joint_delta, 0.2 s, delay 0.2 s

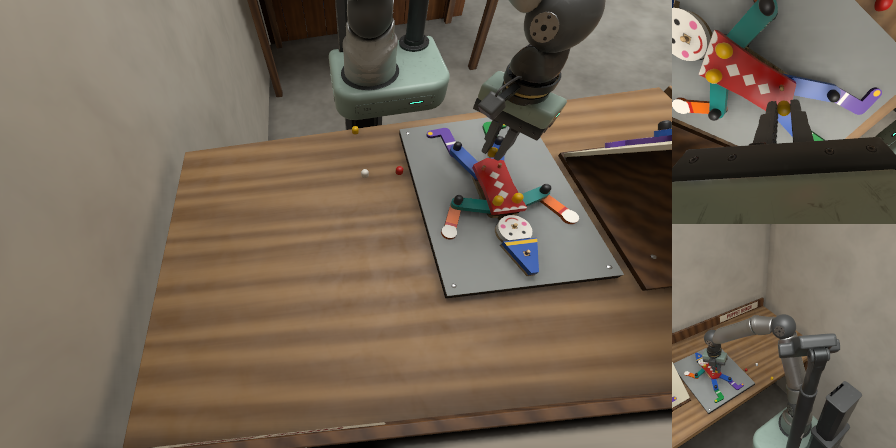R joints 11 22 37 107 -15 57 -95, 480 159 82, -1 0 -100, -78 -62 1, 15. Torso joints 382. Camera 853 -127 517, -51 -3 -86, 10 99 -9

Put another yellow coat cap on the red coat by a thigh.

R471529494475483498527485
